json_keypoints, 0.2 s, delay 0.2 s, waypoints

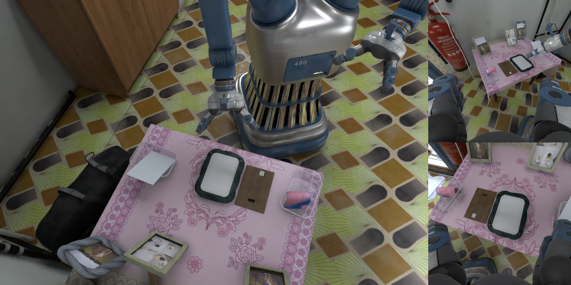R 423 -366 180, 66 -9 -75, -25 -96 -10, 115, tips 0 -84 107, 15 83 109, -15 81 112. L 420 7 327, 52 -73 -44, -81 -59 2, 115, tips 0 72 116, 15 -71 117, -15 -71 117. Camera 871 -447 909, -49 4 -87, 18 98 -6
{"right": {"points": [343.5, -354.8, 269.3, 439.4, -301.1, 186.5, 406.0, -430.8, 173.2], "thumb": [0.0, -84.0, 107.3], "index": [15.5, 83.5, 109.3], "middle": [-15.4, 80.8, 111.7]}, "left": {"points": [357.5, 95.2, 380.1, 365.4, -32.2, 328.8, 474.4, 46.7, 326.1], "thumb": [0.0, 72.0, 115.6], "index": [15.2, -70.7, 117.3], "middle": [-15.2, -70.7, 117.3]}}

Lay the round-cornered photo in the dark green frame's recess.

{"right": {"points": [342.5, -356.4, 272.1, 438.2, -302.7, 189.1, 405.0, -432.5, 176.0], "thumb": [0.0, -83.7, 107.6], "index": [15.5, 83.7, 109.1], "middle": [-15.0, 83.3, 109.3]}, "left": {"points": [357.9, 95.0, 380.7, 365.8, -32.3, 329.3, 474.8, 46.7, 326.7]}}
